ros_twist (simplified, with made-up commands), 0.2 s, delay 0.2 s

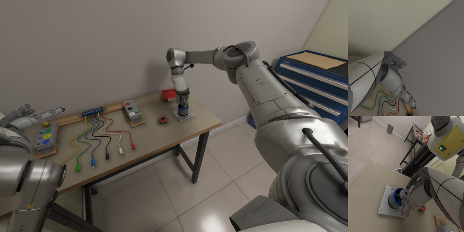R 634 -349 75, -1 -1 -100, -97 26 1, 21, tips 15 25 122, 17 76 123, 7 47 80, -11 44 71. L 616 171 238, 81 -58 -9, -57 -81 15, 104, tips 9 10 133, 25 -112 135, 7 -113 135, -11 -113 131. Base. Head -27 41. Camera 131 -39 508, 67 -34 -66, -45 -89 0

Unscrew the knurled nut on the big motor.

right_twist: {linear: {x: 0.002, y: -0.003, z: -0.003}, angular: {x: 0.00, y: 0.00, z: -0.37}}
right_gripper: {position: 0.012}
right_thumb: {thumb_x: 0.001, thumb_y: 0.009, thumb_z: 0.000}
right_index: {index_x: 0.001, index_y: -0.007, index_z: 0.000}
right_middle: {middle_x: 0.000, middle_y: 0.000, middle_z: 0.000}
right_ring: {ring_x: 0.000, ring_y: 0.000, ring_z: 0.000}
left_twist: {linear: {x: 0.000, y: 0.000, z: 0.000}, angular: {x: 0.00, y: 0.00, z: 0.00}}
left_gripper: {position: 0.104}
left_thumb: {thumb_x: 0.000, thumb_y: 0.000, thumb_z: 0.000}
left_index: {index_x: 0.000, index_y: 0.000, index_z: 0.000}
left_middle: {middle_x: 0.000, middle_y: 0.000, middle_z: 0.000}
left_ring: {ring_x: 0.000, ring_y: 0.000, ring_z: 0.000}
cmd_vel: {linear: {x: 0.000, y: 0.000}, angular: {z: 0.00}}
head: {pan: 0.00, tilt: 0.00}
